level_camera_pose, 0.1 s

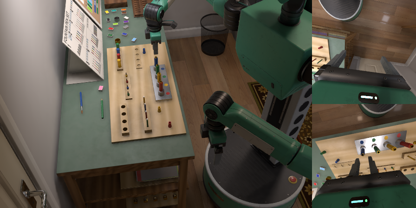R -42 1071 1348, 0 100 -1, 13 -1 -99, 27. L 157 985 703, 0 100 0, 13 0 -99, 110. Base. Camera 1230, -3 73 68, 100 4 0
R489768587500600499513499401027 L539746426500600500513500401110 B500500500

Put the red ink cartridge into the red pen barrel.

R488764577500600500513500401021
